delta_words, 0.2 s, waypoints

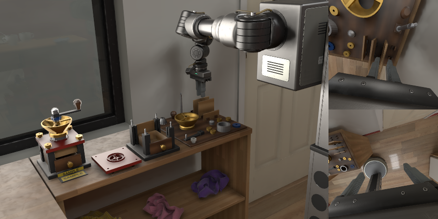R 531 307 1769, 0 100 0, 85 0 52, 110. L 151 559 1714, 0 100 0, -54 1 84, 22. Base. Camera 674, -2 35 94, 100 5 0

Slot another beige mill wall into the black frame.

R right 0 L down 3 B500500500
